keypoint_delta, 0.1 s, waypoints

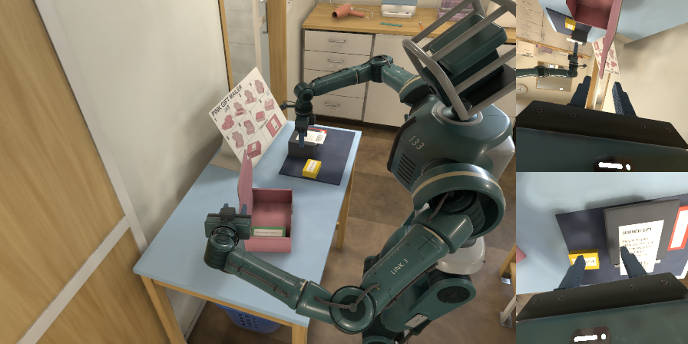R 128 899 1242, 1 100 0, 26 0 97, 64. L -108 743 717, 9 33 94, -100 0 10, 40. Base. Camera 1019, -4 65 76, 100 6 0

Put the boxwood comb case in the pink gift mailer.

R540500609500500502500500502 L500500499502500501501500500 B500500500
